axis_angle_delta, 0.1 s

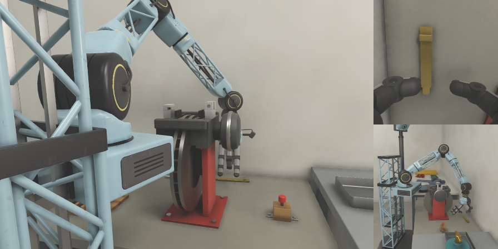R 705 -13 73, 0 0 -100, -93 -36 0, 40, tips 0 -33 158, 30 123 159, 0 30 160, -30 123 159. Base. Camera -250 -440 414, 82 55 -15, 56 -83 -2

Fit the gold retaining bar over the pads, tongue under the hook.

position: 0.5 -0.1 -1.1; rotation: -0.61 0.41 0.68 0.7; gripper: 4.0; index: 0.0 0.2 -0.2; middle: 0.0 0.1 0.0; ring: 0.0 0.3 -0.2
base: 0.0 0.0 0.0
